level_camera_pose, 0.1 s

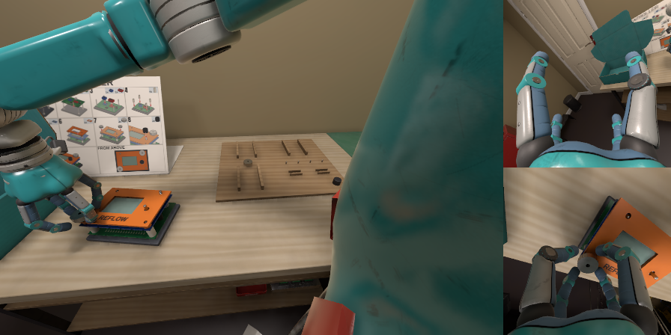R -336 268 212, 0 100 2, 95 1 -32, 38, tips 0 -25 123, 26 0 123, 0 26 123, -25 0 123. L -453 -26 -266, -60 7 80, 78 -17 60, 126, tips 0 73 123, 73 0 123, 0 -73 123, -73 0 123. Base. Head -55 36. Camera 343, 0 59 81, 100 0 0
R416567303500600502595501468038t500500500i500500500m500500500r500500500 L387494184440507580578483560126t500500500i500500500m500500500r500500500 B500500500 E500500

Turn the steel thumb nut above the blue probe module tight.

R416567303500600502595501469038m500499500r501500499
